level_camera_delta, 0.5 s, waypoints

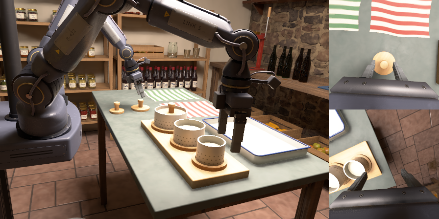R 170 254 588, 0 100 0, 8 0 -100, 98. L -105 332 1287, 32 94 13, 37 0 -93, 50. Base. Camera 417, 1 31 95, 100 -5 0

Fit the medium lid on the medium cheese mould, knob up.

R500500500 L501543499500500500500 B500500500
